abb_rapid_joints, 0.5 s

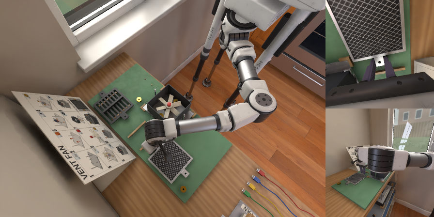R joints -53 97 92 89 82 88 52, 794 76 845, -1 -1 -100, 100 2 -1, 24. Torso joints 551. Base. Camera 896 201 1625, -29 -27 -92, -71 70 2
MoveAbsJ [-52.6,97.3,92.1,89.2,82.1,88.2,52.2], vmax, fine, tool0;
g_MoveTo 23.7;
Set_torso [551.4];
Set_base [0.0,0.0,0.0];

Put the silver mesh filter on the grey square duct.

MoveAbsJ [-52.6,100.5,89.2,88.4,79.0,91.3,52.6], vmax, fine, tool0;
g_MoveTo 0.4;
